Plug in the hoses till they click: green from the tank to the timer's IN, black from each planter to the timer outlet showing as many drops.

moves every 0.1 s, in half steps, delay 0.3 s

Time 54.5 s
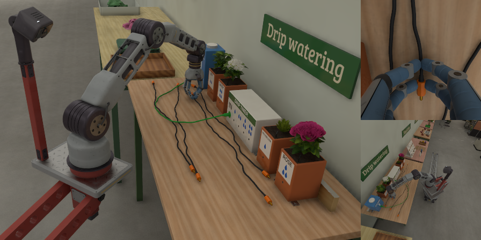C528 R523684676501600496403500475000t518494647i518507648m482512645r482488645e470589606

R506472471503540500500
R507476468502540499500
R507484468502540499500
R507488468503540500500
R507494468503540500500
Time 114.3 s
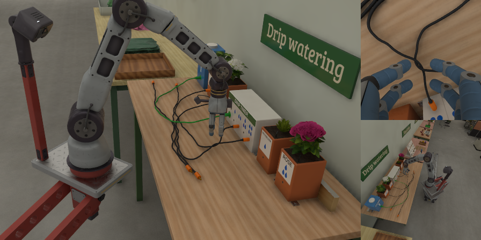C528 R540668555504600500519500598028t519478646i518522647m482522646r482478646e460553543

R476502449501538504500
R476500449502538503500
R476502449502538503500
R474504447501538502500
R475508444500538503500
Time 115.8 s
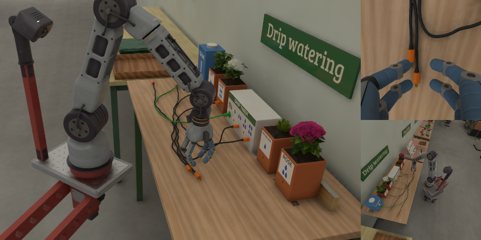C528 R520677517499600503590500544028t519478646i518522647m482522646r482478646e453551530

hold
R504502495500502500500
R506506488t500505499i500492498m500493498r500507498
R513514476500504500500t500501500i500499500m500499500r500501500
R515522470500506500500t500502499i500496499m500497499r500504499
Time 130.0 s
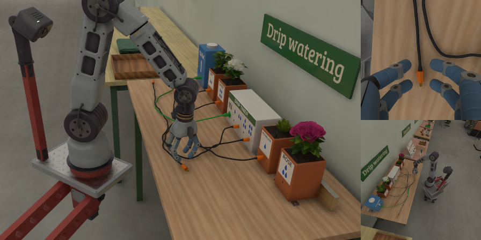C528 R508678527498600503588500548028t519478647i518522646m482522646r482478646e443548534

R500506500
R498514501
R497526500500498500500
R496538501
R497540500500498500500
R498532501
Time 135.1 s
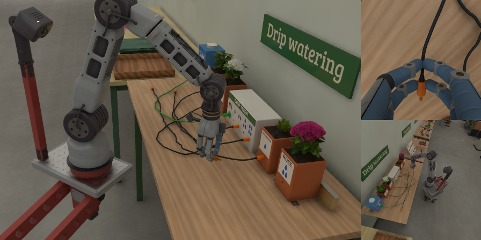C528 R531668510501600499546500589000t519497647i518510648m482513646r482488645e455551529

R563506460499462496500
R566510462500462497500
R569514463500462497500
R573520465499462496500
R577528467499462496500
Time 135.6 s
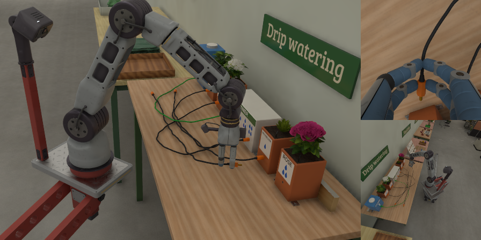C528 R546668500504600499515500599000t519497647i518510648m482513646r482488645e466557523

R580532467499464496500
R575536474500470497500
R562532480500476497500
R546526489500486497500
R530518493
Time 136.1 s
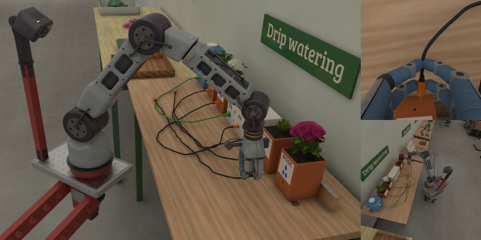C528 R565674491506600501482500598000t519497647i518510648m482513646r482488645e482567516

R516510498
hold
hold
hold
R502500499
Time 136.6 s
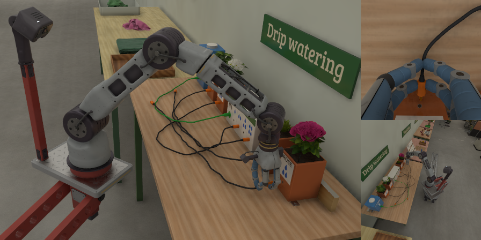C528 R575680488507600502471500596000t519497647i518510648m482513646r482488645e491576513

R506500501
R510500500500498500500
R511500502
R510500500500498500500t499532477
R510500500
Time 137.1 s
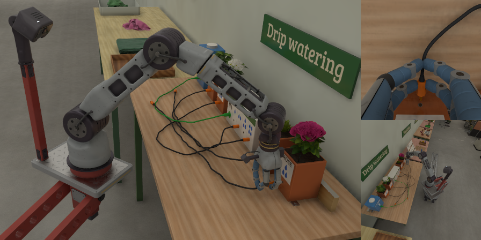C528 R576680488507600502471500596000t519497647i518510648m482513646r482488645e491576513

R510500500
R510500503
R510500503
R511498502
R511494502
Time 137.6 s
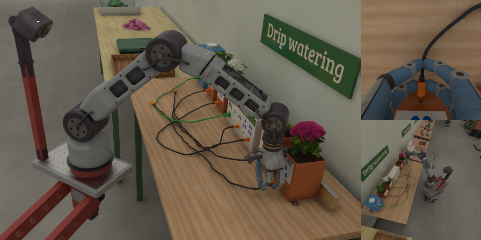C528 R579680488507600502470500595000t519498647i518510648m482513646r482488645e493578513

R510492503
R512490503
R515490504
R515492504
R515492504
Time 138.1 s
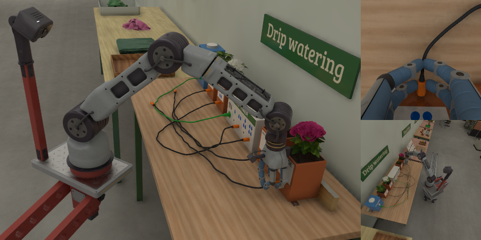C528 R581679488507600502470500595000t519498647i518510648m482513646r482489645e494579513

R518494504
R519494506
R518494504
R515494504i500456466
hold
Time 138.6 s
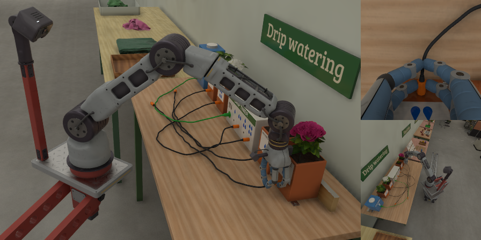C528 R583678489506600502470500595000t519498647i518510648m482513646r482489645e496580513

R515494504499498496500
hold
hold
R508494501
R503494500
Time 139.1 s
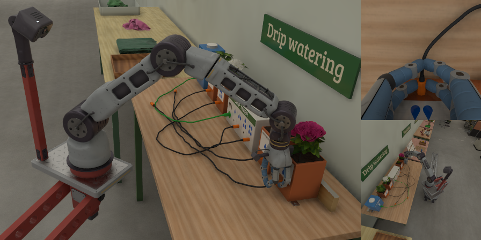C528 R583678489505600502469500595000t519500646i518509648m482513646r482489645e496581513

R497494500
R494494499
hold
hold
R499496498t499529479m500460473r500539473
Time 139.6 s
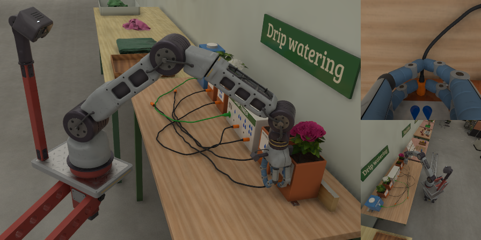C528 R583678489506600502469500595000t519500646i518509648m482513646r482488645e495580513

R502496499t499518487i500467478m500469482r500530482
Rt500497497i500491493m500490495r500509495
Rt500481501i500510499m500507501r500492501
Rt499478502i500514500m500509501r500490501
Rt499480502i500515501m500510501r500490501
R501500502t500493500i500509500m500505500r500494500
Rt501500500i500502500m500501500r500499500
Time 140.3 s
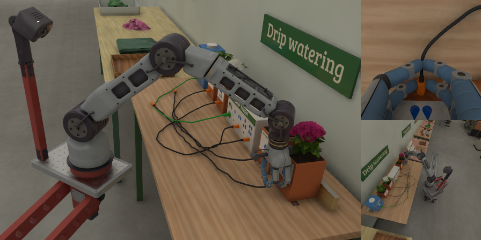C528 R583678489507600502469500595000t519494644i518510645m482515646r482486646e495580514

Rt500502500i500499500
hold
R501500502
hold
hold
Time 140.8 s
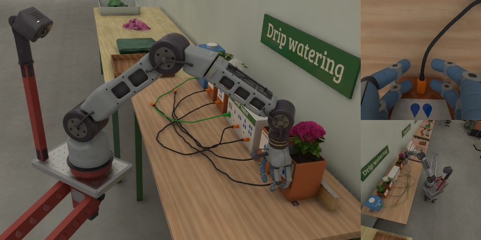C528 R583678489507600502469500595029t519478647i518523646m482522647r482478646e495580514

hold
R493488505
R487476509
R477462526
R467458543501498502500
R457460570500494503500
R451470587500490503500
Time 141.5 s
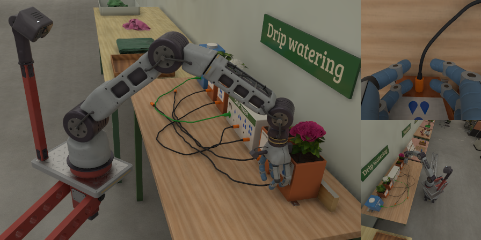C528 R582675490507600502469500595029t518478646i518522646m482522647r482478646e494578514

R450484602498486501500
R452492605500484500500
R452498608501484502500
R454500607500484503500
R454500607500482503500
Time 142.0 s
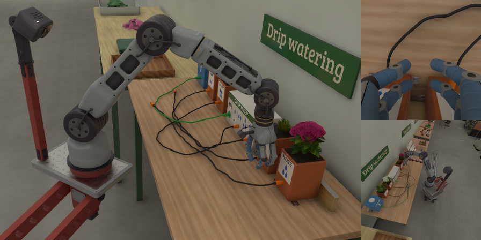C528 R572667508506600502463501593029t518478646i518522646m482522647r482478646e483567524

R455500609500480503500
R454498607501480502500
R454500607501480502500
R454498607500480503500
R455500609500478503500
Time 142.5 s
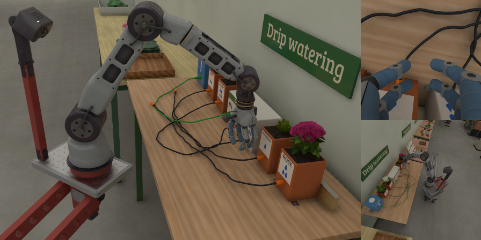C528 R561667535505600502449501586029t518478646i518522646m482522647r482478646e475560536

R454500607500478503500
R454500607500478503500
R454500607500478503500
R455500609500476500500
R456500607500476500500
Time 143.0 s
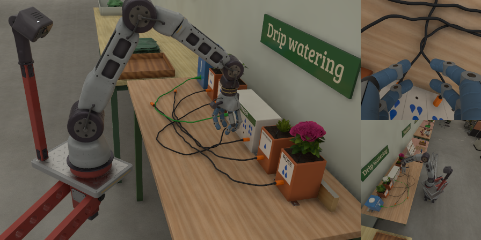C528 R550667562503600502435500576029t518478646i518522646m482522647r482478646e468557546

R455500609500478503500
R455500606500478503500
R455500609500478503500
R456500607498476501500
R455500609498478501500
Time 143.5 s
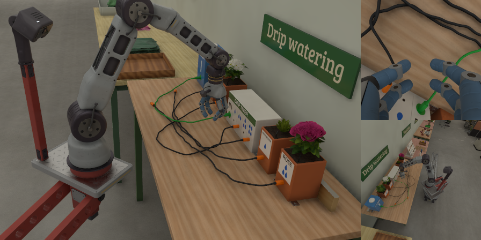C528 R539667590501600501421501561029t518478646i518522646m482522647r482478646e464556556

R454500607500478500500
R455500609501478502500
R456500607500478503500
R456500607498478501500
R456500607500480500500
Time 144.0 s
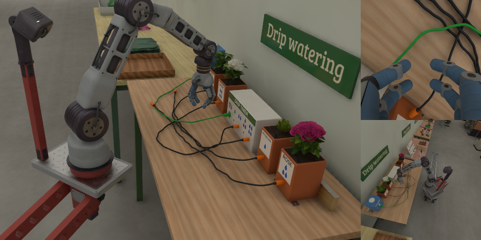C528 R527667617500600499411501545029t518478646i518522646m482522647r482478646e461559568

R455500609500480500500
R455502609498482501500
R455502609498482501500
R456504607500482500500
R456508607501482502500
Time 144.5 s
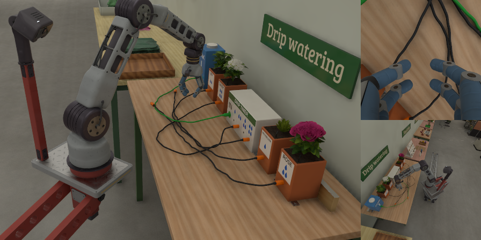C528 R517667645500600498404501527029t518478646i518522646m482522647r482478646e460564582

R457520605500484500500
R458530599498486501500
R463538586500488500500
R471540570500490500500
R480534548
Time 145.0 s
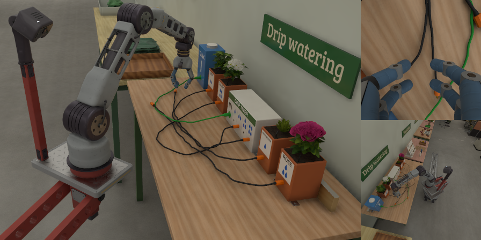C528 R506669672500600497401500512029t518478646i518522646m482522647r482478646e459574599

R488526531501496502500
R493514515
hold
hold
hold
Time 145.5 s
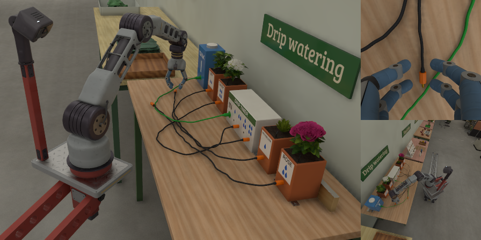C528 R500677688500600496400500505029t518478646i518522646m482522647r482478646e459585611

hold
hold
R500500497
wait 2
R500500500
hold
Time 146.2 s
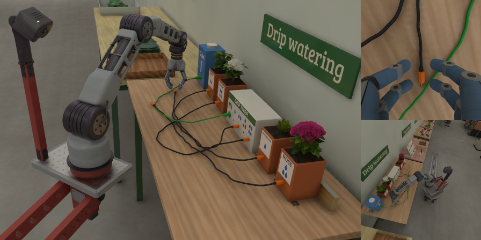C528 R499678689499600496400500505029t518478646i518522646m482522647r482478646e459586611

hold
R500508497t500503500i500498500m500498500r500502500
R500516497t500505499i500494498m500493498r500507498
R502530496t500501500i500499500m500499500r500501500
R500538497t500502499i500497499m500496499r500503499
R500538497t500499501i500501501m500502501r500498501
R500526500
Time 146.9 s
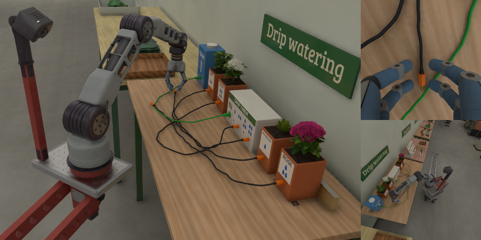C528 R499680688499600497400500505022t518481646i518519645m482518646r482482646e459586611

R500516500
R500508500
R500504500
hold
hold
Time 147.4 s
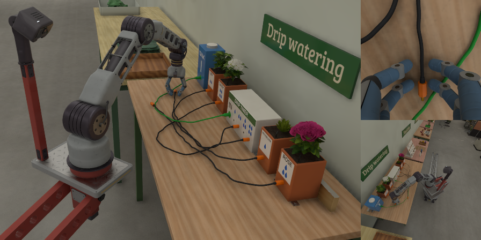C528 R500687688499600496400500505024t518480647i518520646m482520647r482481646e460588613

Rt500504500i500497500m500496500r500503500
R500502503t500506499i500496500m500495500r500504500
Rt500506500i500496500m500495500r500504500
Rt500505500i500496500m500495500r500504500
Rt500505500i500496500m500495500r500504500
Rt500505500i500496500m500495500r500504500
Rt500505500i500496500m500500499r500499500
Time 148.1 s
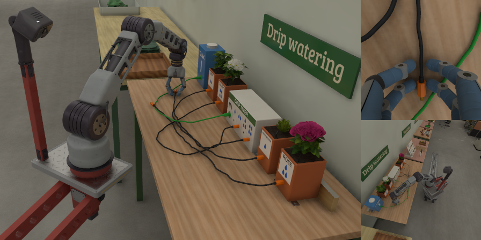C528 R500687688499600497400500505014t518486647i518516646m482516647r482484646e460588613

Rt500505500i500495500m500500499r500499500
Rt500505500i500495500
Rt500505500i500495500
Rt500506499i500494499
Ri500493499
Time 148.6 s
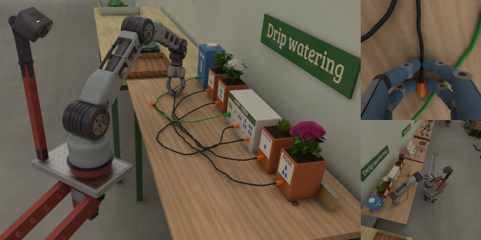C528 R500687688499600497400500505001t518494647i518510647m482515646r482485646e460588613

Rt500503499i500497499r500501500
Rt500514493i500481491m500484494r500516494
Rt500525485i500466479m500468483r500532483
Rt500534476i500455465m500458471r500542471
hold
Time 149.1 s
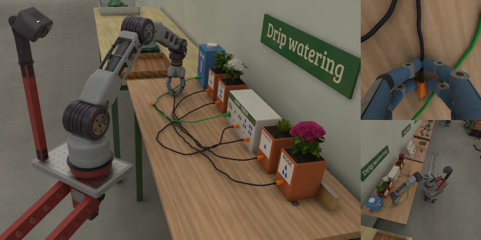C528 R500687688500600497400500505000t518495648i518510648m482515646r482485646e460588613

R500502500m500459472
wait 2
R500490497
R501476494
R502452486502506499500
R505436477502512499500
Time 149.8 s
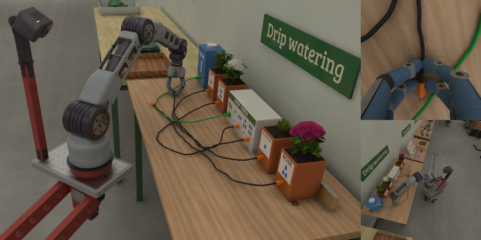C528 R500687688499600496400500505000t518496647i518509647m482513645r482488646e460589613

R513422456502520499500
R522424438500524500500
R532438418503530500500
R540458405503534500500
R544478397502536499500
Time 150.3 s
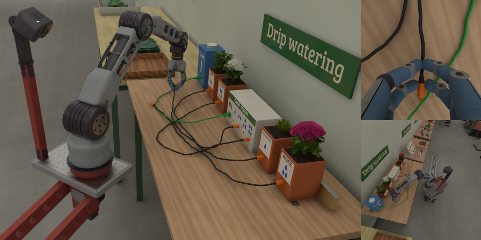C528 R501675683500600497401500512000t518496647i518509648m482513645r482488646e458581607

R546490396502538499500
R546496396502538499500
R547496397502540499500
R547498400502540499500
R546498403503540498500
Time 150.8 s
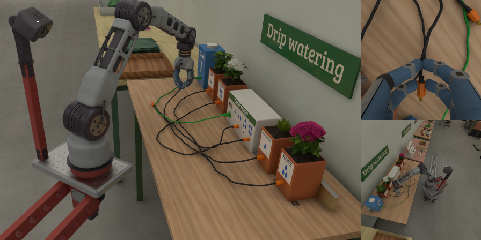C528 R510666659500600500408500540000t518496647i518509648m482513645r482488646e458567589

R546498403502538496500
R545496401500538497500
R547498400500540497500
R550498398500540497500
R554506400500538497500
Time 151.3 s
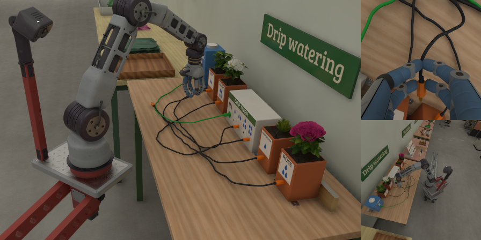C528 R521665634502600503427499569000t518496647i518509648m482513645r482488646e459560574

R560518405500536497500
R564536417500532497500
R566548428500528497500
R560554447500524497500
R550552464500518497500
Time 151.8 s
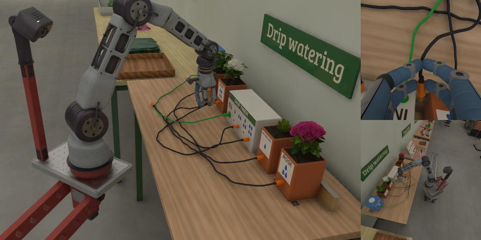C528 R534666609505600503454500589000t518496647i518509648m482513645r482488646e462557563

R535542480499510498500
R523530488
R511514495
hold
R500498500
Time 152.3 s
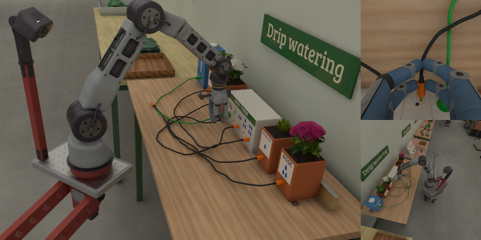C528 R547678596507600502471500596000t518496647i518509648m482513645r482488646e473563561

hold
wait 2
R503500500
R506498501
R510498503t500532477
R510496503
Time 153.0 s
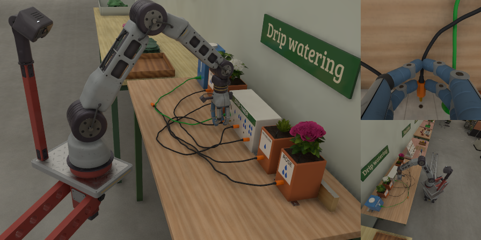C528 R549680595507600502472500596000t518496647i518509648m482513645r482488646e474564562

R512498503
R511500502
R512500503
R510498503
R510496503
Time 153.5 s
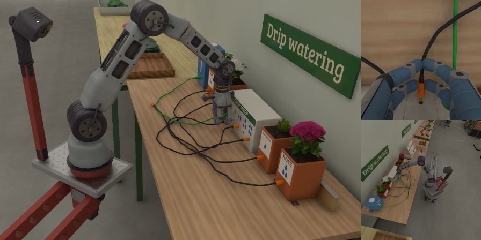C528 R551679596507600502471500596000t518497647i518509648m482513645r482488646e475564562

R510494503
R512492503
R512490503
R514490502
R515492504
